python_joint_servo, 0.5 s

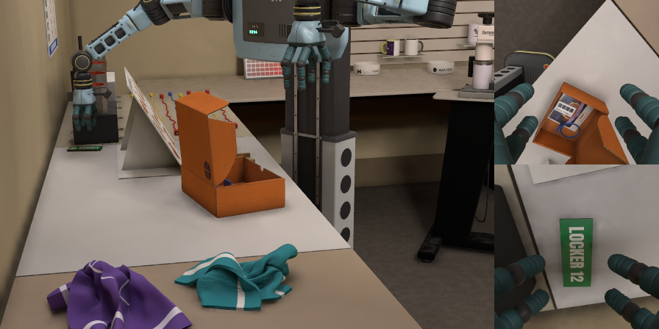R joints 93 97 -129 71 103 -56 -71, 272 -660 73, 0 0 -100, 74 67 0, 52, tips 19 -34 117, 19 34 117, -19 34 117, -19 -34 117. L joints 91 83 -76 125 -82 102 47, 371 323 328, 0 0 -100, 100 8 0, 81, tips 19 49 131, 19 -48 131, -19 -48 131, -19 48 131. Torso joints 807. Base. Camera 1665 1313 575, -72 -65 -26, -67 74 -2
right.servo_j([1.623, 1.688, -2.247, 1.243, 1.793, -0.985, -1.246])
right.gripper.move(0.052)
right.move_thumb(0.019, -0.034, 0.117)
right.move_index(0.019, 0.034, 0.117)
right.move_middle(-0.019, 0.034, 0.117)
right.move_ring(-0.019, -0.034, 0.117)
left.servo_j([1.581, 1.445, -1.329, 2.173, -1.425, 1.776, 0.828])
left.gripper.move(0.081)
left.move_thumb(0.019, 0.049, 0.131)
left.move_index(0.019, -0.048, 0.131)
left.move_middle(-0.019, -0.048, 0.131)
left.move_ring(-0.019, 0.048, 0.131)
torso.move(0.807)
base.move(0.000, 0.000, 0.000)

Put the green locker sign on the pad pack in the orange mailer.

right.servo_j([1.574, 1.602, -2.332, 1.172, 1.925, -0.887, -1.292])
right.gripper.move(0.051)
right.move_index(0.019, 0.035, 0.117)
right.move_middle(-0.019, 0.035, 0.117)
right.move_ring(-0.019, -0.035, 0.117)
left.servo_j([1.580, 1.444, -1.330, 2.172, -1.425, 1.776, 0.828])
left.move_middle(-0.019, -0.049, 0.131)
left.move_ring(-0.019, 0.049, 0.131)
